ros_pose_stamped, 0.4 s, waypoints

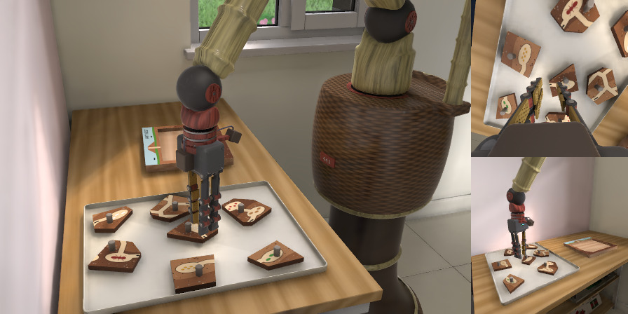R 676 153 68, 1 0 -100, 17 -99 0, 32. Base. Camera 1025 872 594, -46 -77 -44, -86 51 1
pose: {position: {x: 0.6756, y: 0.1533, z: 0.0676}, orientation: {x: 0.996, y: 0.086, z: 0.003, w: 0.000}}
gripper: {position: 0.0319}
base: {forward: 0.0000, left: 0.0000, turn_left: 0.000}

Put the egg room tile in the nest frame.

pose: {position: {x: 0.6884, y: 0.1121, z: 0.0624}, orientation: {x: 0.996, y: 0.086, z: 0.003, w: 0.000}}
base: {forward: 0.0001, left: 0.0001, turn_left: 0.000}
